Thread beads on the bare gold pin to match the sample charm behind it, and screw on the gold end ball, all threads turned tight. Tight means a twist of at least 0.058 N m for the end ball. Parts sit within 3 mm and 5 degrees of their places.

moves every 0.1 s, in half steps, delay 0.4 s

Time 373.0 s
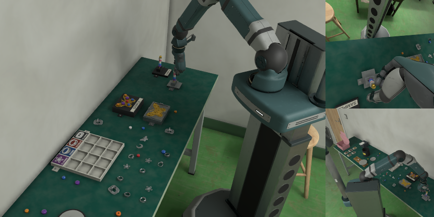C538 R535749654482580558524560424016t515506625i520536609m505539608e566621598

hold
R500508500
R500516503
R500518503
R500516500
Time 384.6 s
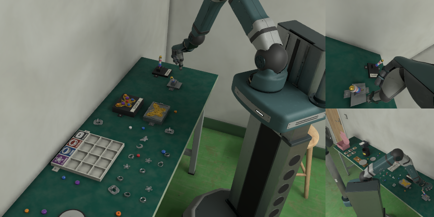C538 R533741658497600505450494586018t515505625i520536609m505539608e574612596

Rt500497500i504554516m501548518
Rt500485499i503549513m501557512
Rt501481498i501535502m501537503
Rt501487498i500519498m500521499
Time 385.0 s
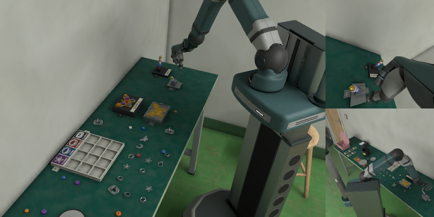C538 R533741658498600504450495586023t515506625i520543614m505546613e574612596

Rt500493498m500509499
Rt500497499i500505498
hold
Ri501506498
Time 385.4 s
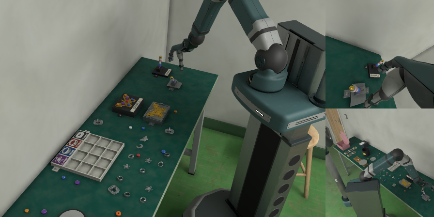C538 R533741658498600504450495586095t515491624i523600626m506603626e574612596

Rt500515501i501493499m500489500
Rt500517501i501491499m500487500
Rt500515501i500490499m500488500
Rt500513500i500490499m500488500
Rt500514500i500487500m500488500
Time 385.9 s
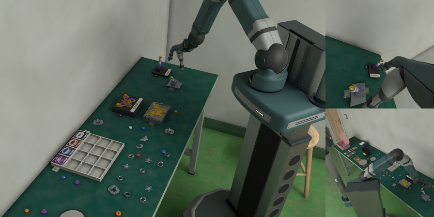C538 R533741658498600504450495586096t515491624i524601626m506604625e574612596

Rt500513500i500487500m500488500
Rt500511500i500487500m500488500
Rt500502500i500495500m500488500
Rt500502500i500496500m500495500
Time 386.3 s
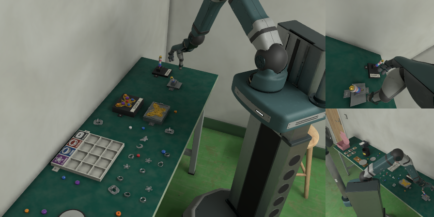C538 R533741658498600504450495586060t515511624i524585625m506587625e574612596

Rt500502500i500497500m500496500
Rt500499500i500501500m501500500
Rt500506499i500497500m500496499
Rt500502500i500499500m500499500
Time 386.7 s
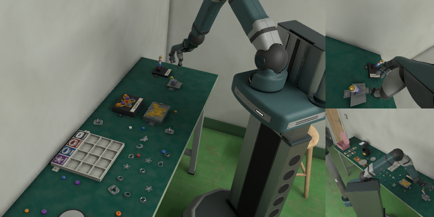C538 R533741658498600504450495586040t515519624i524574625m506573625e574612596

Rt500508499i500497500m500497499
Rt500499500i500499500m500500501
hold
R499500498499500498500
R496500495495500497500
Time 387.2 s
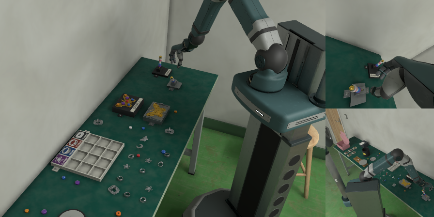C538 R533741658498600504450495586031t515525624i524571625m506571625e574612596

R491500482492498496500i500501500
R483500460495494497500
R479506445499490498500
R477518446500490500500
R483536460500492500500
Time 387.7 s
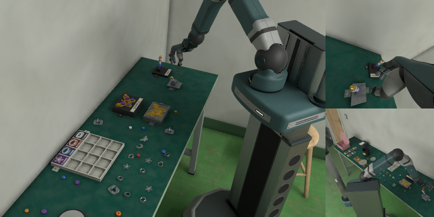C538 R533741657499600502449498586033t515522624i524571625m506571626e573612596

R491552479
R497554493
R499540498
R499524498
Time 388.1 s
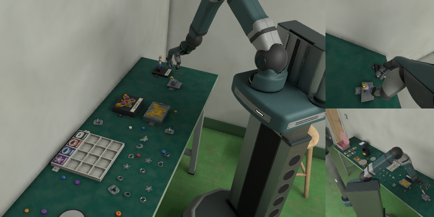C538 R529743647500600501444499583034t515522624i524572625m506571626e569612594

hold
hold
hold
R500500500
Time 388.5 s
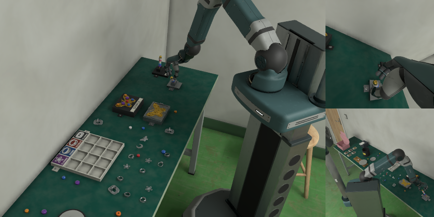C538 R528753646500600500443500582034t515522624i524572625m506571626e567619597

Rt500504500i500496500m500494499
hold
Ri500496500
Rt500503500i500496500m500496500
Rt500503500i500496500m500496500
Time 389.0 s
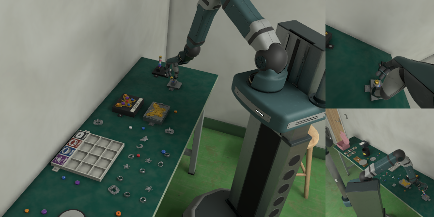C538 R528753646500600500443499582032t515523624i524571625m506570626e566619597

Rt500503500i500496500m500496500
Rt500503500i500496500m500496500
Rt500503500i500496500m500501500
Rt500504500i500496500m500501500
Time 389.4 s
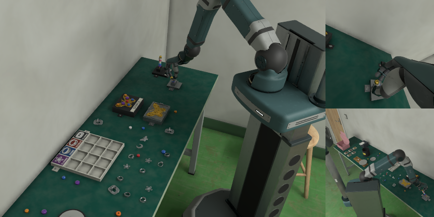C538 R528753646500600500443499582022t515527624i524565625m506564625e566619597

Rt500504500i500496500
Rt500504500i500496500
Rt500504500i500496500
Rt499501500i500495500
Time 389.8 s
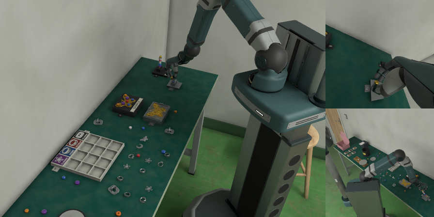C538 R528753646500600500443499582016t516531624i524561625m506563625e566619597

Rt499499500i500495500
Rt500503499i499499499m500498499
Rt501505498
Rt501506499m500498500
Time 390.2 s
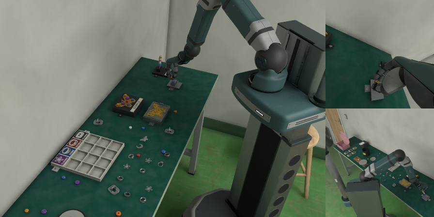C538 R528753646500600500443499582011t515534624i524557626m506563625e566619597

Ri500499500
hold
Rt501503499m500497499
hold
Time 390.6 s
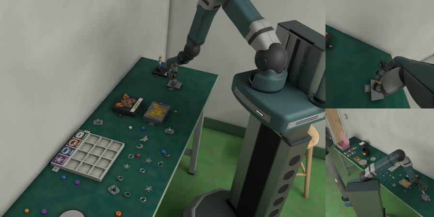C538 R528753646500600500443499582010t515534624i523556625m506563625e566619597

hold
hold
hold
hold
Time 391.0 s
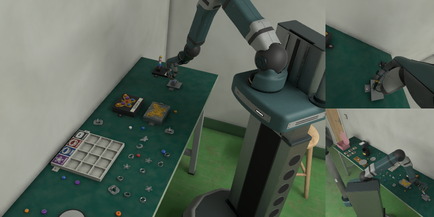C538 R528753646500600501443499582010t515534624i524556625m507563625e566619597

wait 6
R501498502
R503498503
R502496506
R503494507500502500500
R503492510
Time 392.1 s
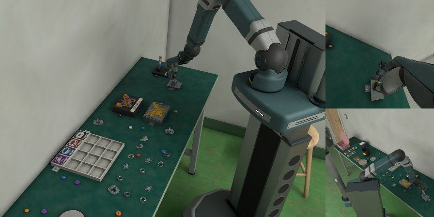C538 R528753646500600501443499582010t516534624i524556625m507563625e567619597

R504490512500502500500
R507490515500504500500
R508490517
R507490518500504500500
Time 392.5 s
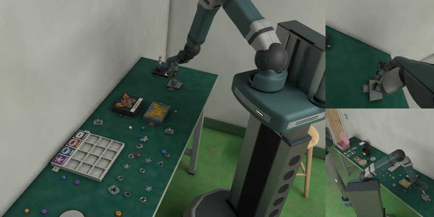C538 R529752647500600501444499583009t516534624i524556626m507562625e567618597

R507490518
R508492519500504500500
R508494519
R508496519500504500500
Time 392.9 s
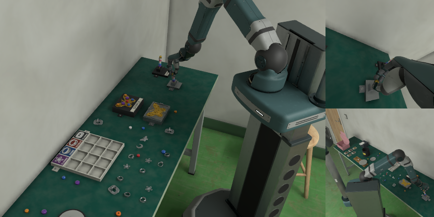C538 R530750650500600500446499584008t516535624i524556626m506560625e569617597

R507496518i499498499
R507496518500502500500
R507498515500502500500
R506500511
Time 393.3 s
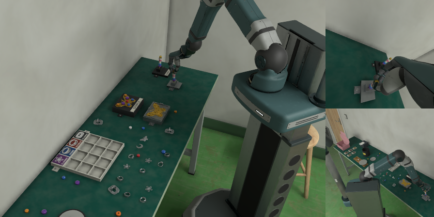C538 R531749654500600500448500585008t516535624i524556626m506560625e570617598

R503500507500502500500t500502500
R502500506
hold
R501500502
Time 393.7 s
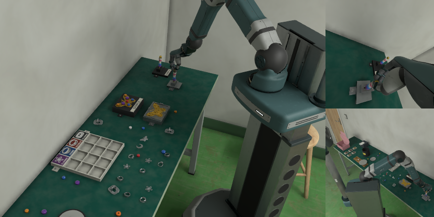C538 R533748657500600500449500586007t516536624i523556625m506560625e571617599

hold
hold
Rt500501500i500499500
Rt500501500i500499500
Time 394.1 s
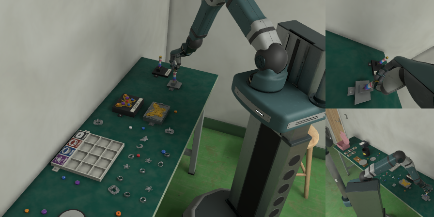C538 R533748658500600500450500586007t515536624i523556625m506560625e572618599

Rt500498500i500502500m500502500
Rt500496500i500504500m500505500
Rt500490500i500512500m500510500
Rt500489500i500513500
Rm500505501
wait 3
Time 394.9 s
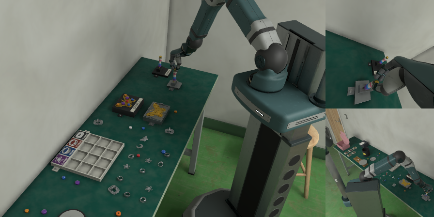C538 R533748658500600500450500586021t515529624i523563625m506567625e572618599

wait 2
R500496500
R500488500
R500478500
R502470499504500502500
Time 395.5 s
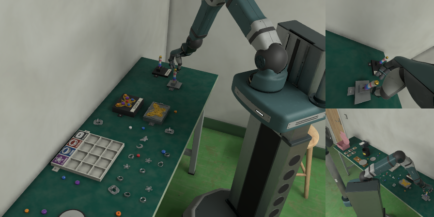C538 R533748658500600500450500586032t515523624i523570625m507570626e572618599

R503470497507500505500
R503480497507500505500
R502490499504500502500
R500498500
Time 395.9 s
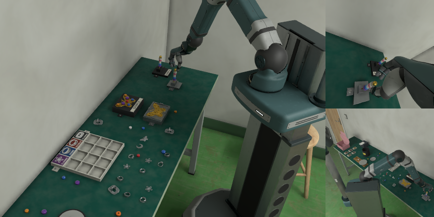C538 R533744658499600501450498586032t515523624i523570625m507570626e573615598

hold
hold
Rt500493500i498494500m498494500
Rt500484500i498490499m498488497
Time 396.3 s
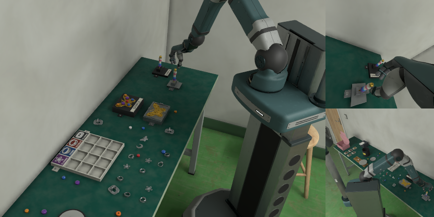C538 R533742658497600505450495586032t515523624i523570625m507570626e573613597

Rt500485500i499486496m498486494
Ri499486495m500486493
Ri499486494m500487492
Ri499487493m501488492
Ri499487492m501488491
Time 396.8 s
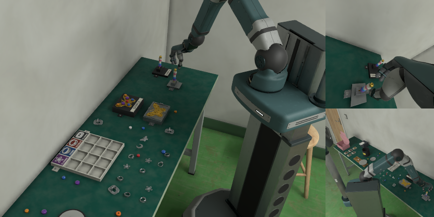C538 R533742658497600505450495586034t515511624i522561624m504560623e573613597

Ri499490493m500491492
Ri499493494m500495495
hold
hold
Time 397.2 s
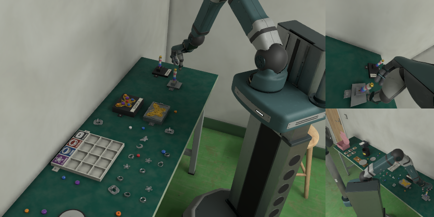C538 R533742658497600505450495586021t515507624i520543615m505544612e573613597

hold
R493502501501486489500
R487502503500470477500t500499500
R480506504497452461500
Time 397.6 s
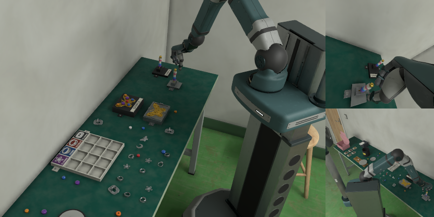C538 R533742658497600505450495586015t515507624i519536609m505539608e573613597

R475510504493436449500
R473512501489420442500
R476512499485410443500
R482512491482402445500
R493510485478400451500
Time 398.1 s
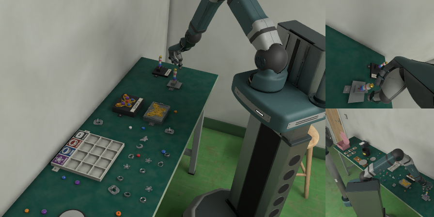C538 R531743658516599505430508571016t515507624i519536609m505539608e570615597

R502508480476398458500
R508506478478398466500
R512502480483400475500
R516500482487402484500
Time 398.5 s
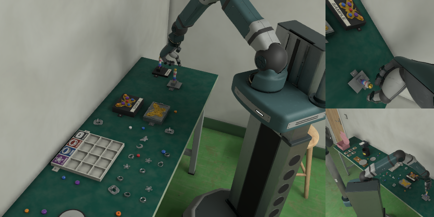C538 R528745658547587517412545514016t515506624i519536609m505539608e564623598

R519500485494402492500
R521500488497404497500
R522502492500406500500
R522506495500408500500
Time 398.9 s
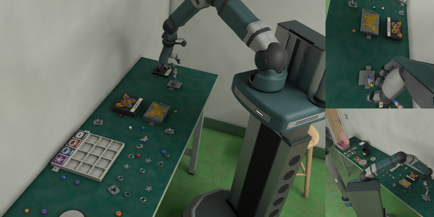C538 R530745655545580540437560451016t515506624i519536609m505539608e562627598

R520510499500416500500
R517514502500428500500
R513514503500448500500
R508512504500466500500
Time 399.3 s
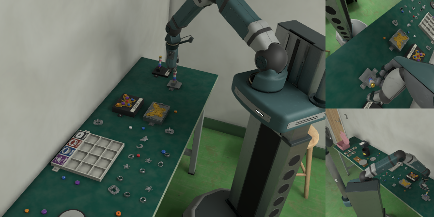C538 R533746654512580559484560422016t515506624i519536609m505539608e564622597

R504510502500482500500
R500508500
R500504500
hold
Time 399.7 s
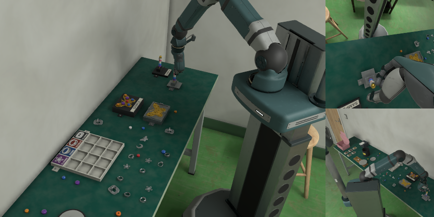C538 R535748654484580558520560423016t515506624i519536609m505539608e566621598

hold
R500508500t500501500
R500514500
R501518502
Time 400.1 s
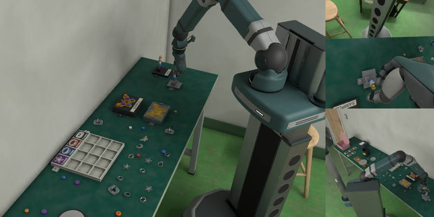C538 R535750654481580558524561424016t515506624i519536609m505539608e566622599

R501516502
R501510502t500501500
R500506503
hold
R498502504
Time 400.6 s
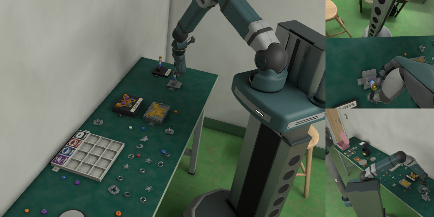C538 R535752655482580558524560424015t515507624i519536609m505539608e565624600

hold
hold
hold
Rt497505500
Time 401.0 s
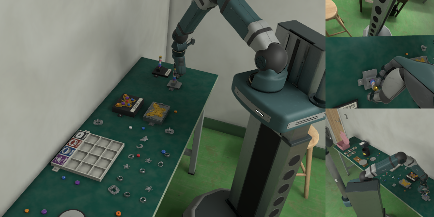C538 R535754655482580558524560424015t515508624i519536609m505539608e565625600

hold
Rt498505500
Rt500504500
Rt501504500
hold
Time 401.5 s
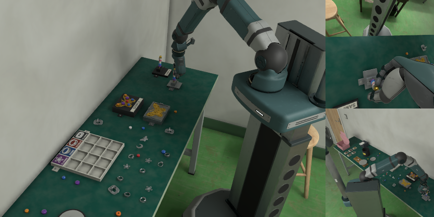C538 R535754655482580558524561424012t513511624i519536609m505539608e565625600

Rt500503501
Rt500503501
Ri500500501
Rt500504501
hold
Rt500505500
R500500500499502498500
R499500498499512498500
R495502497500526500500
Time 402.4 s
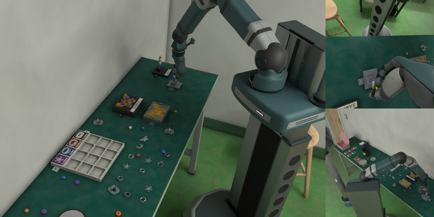C538 R535754655481580558524561424008t513515626i519537610m505539608e565625600

R489502496500544500500
R485502497500560500500
R482502499500574500500
R481502502500584500500
R483500504500588500500i500500499
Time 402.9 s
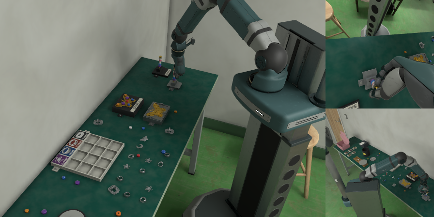C538 R535753655489580559514560422007t513515626i519537610m505539608e564626600

R482500507500590500500m500500501
R483500508500590500500
R484500513500590500500
R488502514500590500500
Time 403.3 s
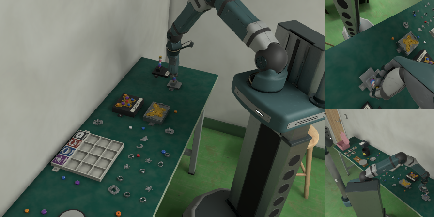C538 R532754655521580556472560425006t512516626i519537610m505539607e561630600

R491502518500590500500
R494500518500590500500
R497500518500590500500
R499500518501588502500
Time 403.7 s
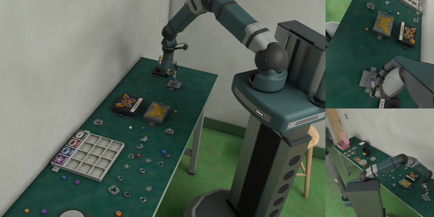C538 R530753656551580533433560456006t512516626i519537609m505539607e560636602

R501502517501588502500
R504500517500590500500
R508502517500590500500
R511502517500590500500
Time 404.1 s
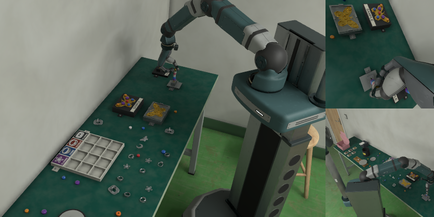C538 R529754658560580496420560505006t512516626i519537609m505538607e562642605

R513500513500590500500
R514500512500590500500
R515500509501588502500
R518500506501588502500
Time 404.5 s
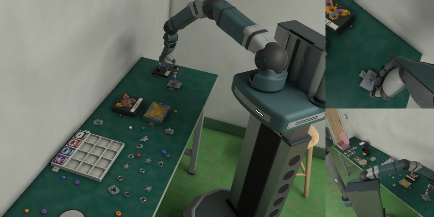C538 R530754660546580461439560551006t512516626i519537609m505538607e565644607

R520500502500590500500
R518500501500590500500
R519502498500590500500
R518500493500590500500
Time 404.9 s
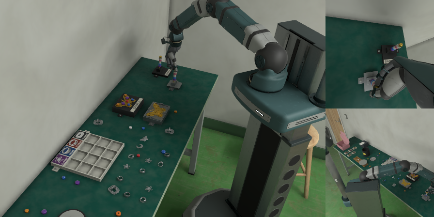C538 R531754662514580442481560578006t513516626i519537609m505538607e568641609

R517500492500590500500
R515500490500588500500
R514502486500588500500
R512502486500590500500
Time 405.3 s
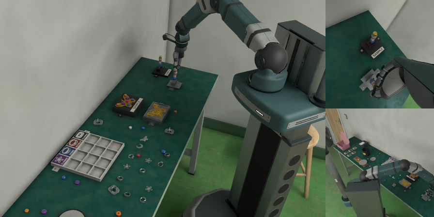C538 R534754662477580445531560574006t513517626i519537609m505538607e572636609

R507500484500590500500
R506500482500590500500
R503500482500590500500
R501502482500590500500
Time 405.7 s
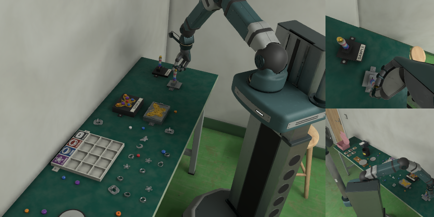C538 R536754661448580469569560541006t513516626i519537609m505538607e573630607

R498500481500588500500
R495500484499580498500
R494502487499570498500
R495502491500554500500
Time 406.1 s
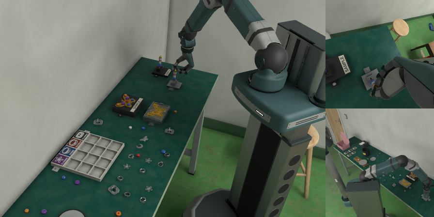C538 R537754658440580507579560492006t513516626i519537609m505538607e571626604

R495500494500538500500
R497500497500520500500
hold
R500502500
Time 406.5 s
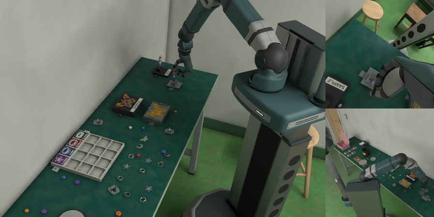C538 R536754657452580536564560452006t513516626i519537609m505538607e569624602

hold
Rt502493500
R500500500t503492500m500501501
Rt503492500
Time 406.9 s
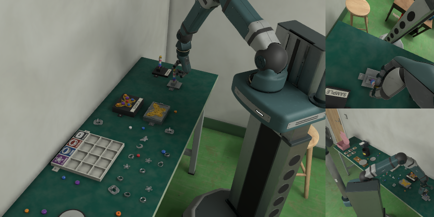C538 R536754656457580542557560444006t513516626i519537609m505538607e568624602

Rt501492499
Rt499493499
Rm500500499
hold
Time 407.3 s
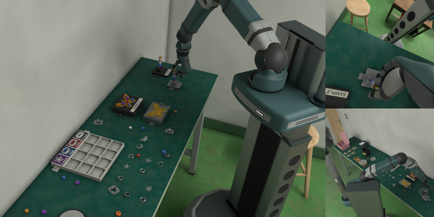C538 R536754656457580542557560444013t515510626i519537609m505539608e568624602

hold
hold
hold
R506500501500484500500
R510500502500464500500
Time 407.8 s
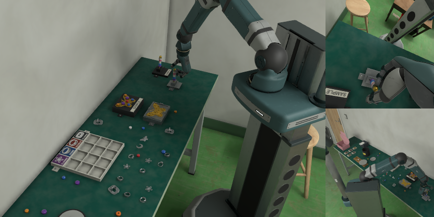C538 R536754656457580542557560444020t514503625i519537609m505539607e568624602

R510500510500438500500
R508500517500416500500
R506500523500398500500
R501500527500384500500
R495500529500378500500
R489500527500376500500
